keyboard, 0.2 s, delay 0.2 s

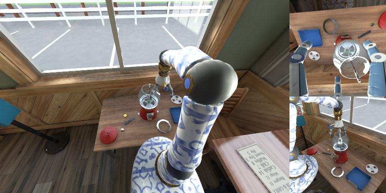R 110 487 471, 0 100 0, -89 0 45, 142, tips 0 -80 147, 69 40 147, -69 40 147. Base. Head -7 49. Camera 882, 0 75 66, 100 0 0

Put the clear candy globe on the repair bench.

> a22 r18 w22 q2 x1
